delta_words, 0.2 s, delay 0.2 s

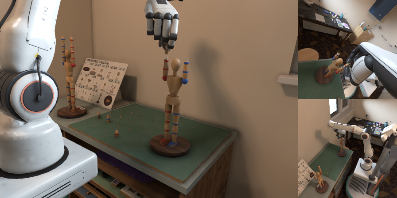R 64 48 776, 2 100 -2, 21 -3 -98, 1, tips 24 50 154, 26 81 157, 9 64 89, -15 61 79, -31 60 72. Base. Camera 435, 1 29 96, 100 -4 0

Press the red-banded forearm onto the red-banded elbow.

R down 4 away 1 tipaway 0 close 1t501507497i501493497m500499501r500500500l501500500 B500500500
